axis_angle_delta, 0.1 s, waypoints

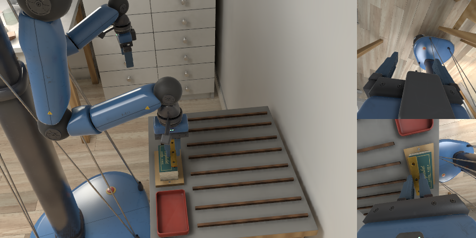R 311 -271 80, 0 0 -100, -98 22 0, 18. L 281 280 90, 0 0 -100, 0 -100 0, 94. Base. Camera 142 -1017 880, 19 73 -66, 95 -29 -5

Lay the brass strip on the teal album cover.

right position: 0.0 0.0 -0.2; rotation: -0.45 -0.08 -0.89 0.5; gripper: 1.5
left position: 0.1 -0.1 0.0
base: 0.0 0.0 0.0
